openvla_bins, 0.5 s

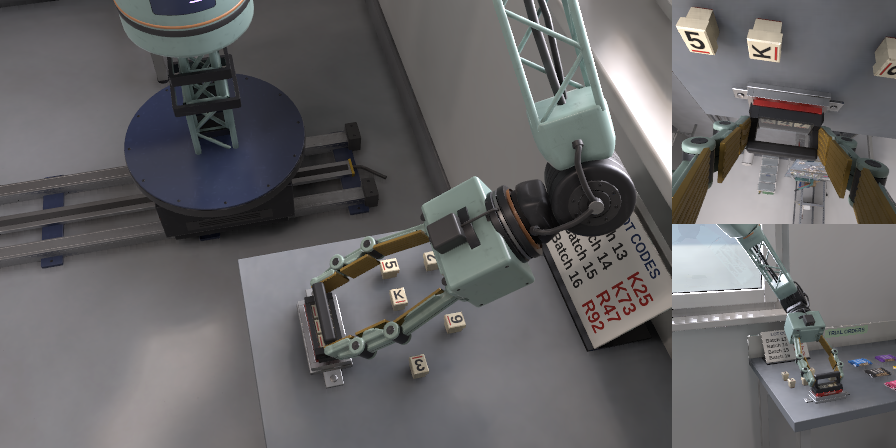R 3 114 852, -80 46 39, 20 82 -54, 83. Camera 836, 1 -56 -83

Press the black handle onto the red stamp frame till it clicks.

128 132 134 128 128 128 106
